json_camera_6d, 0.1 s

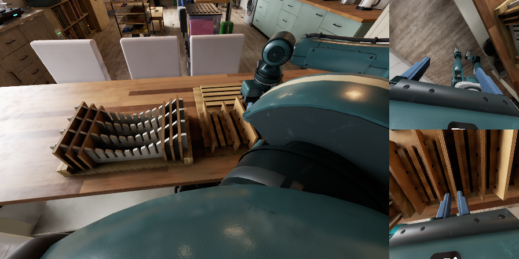R 194 -48 512, 0 66 75, 99 -9 8, 17. L -377 151 96, 0 66 75, 70 -54 47, 110. Base. Head -46 49. Camera 466, 0 -66 -75
{"right": {"position": [0.194, -0.048, 0.512], "rotation": [-0.114, -0.748, 0.654, 0.993, -0.085, 0.076], "gripper": 0.017}, "left": {"position": [-0.377, 0.151, 0.096], "rotation": [-0.715, -0.525, 0.461, 0.699, -0.541, 0.468], "gripper": 0.110}, "base": [0.000, 0.000, 0.000], "head": [-0.798, 0.851]}

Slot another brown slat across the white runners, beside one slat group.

{"right": {"position": [0.193, -0.050, 0.517], "rotation": [-0.114, -0.748, 0.654, 0.993, -0.086, 0.075], "gripper": 0.017}, "left": {"position": [-0.376, 0.151, 0.096], "rotation": [-0.715, -0.525, 0.461, 0.699, -0.541, 0.468], "gripper": 0.110}, "base": [0.000, 0.000, 0.000], "head": [-0.797, 0.851]}
